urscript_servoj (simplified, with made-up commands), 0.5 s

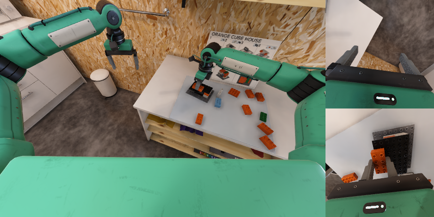R joints 83 41 -87 94 -95 89 -3, 627 -213 97, 0 0 -100, 83 -56 0, 30. L joints 96 39 -86 94 95 -98 55, 620 199 235, 0 0 -100, 0 100 0, 110. Torso joints 554. Base. Camera 128 1 574, 57 1 -82, 1 -100 0
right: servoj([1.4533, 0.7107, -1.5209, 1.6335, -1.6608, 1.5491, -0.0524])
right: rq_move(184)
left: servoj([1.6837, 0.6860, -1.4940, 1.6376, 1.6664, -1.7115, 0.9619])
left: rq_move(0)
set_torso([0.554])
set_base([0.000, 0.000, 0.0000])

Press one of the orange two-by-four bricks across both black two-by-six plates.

right: servoj([1.4460, 0.6562, -1.5176, 1.4863, -1.6724, 1.5350, -0.1450])
right: rq_move(207)
left: servoj([1.6839, 0.6869, -1.4937, 1.6389, 1.6669, -1.7115, 0.9626])
set_base([0.000, 0.000, 0.0001])
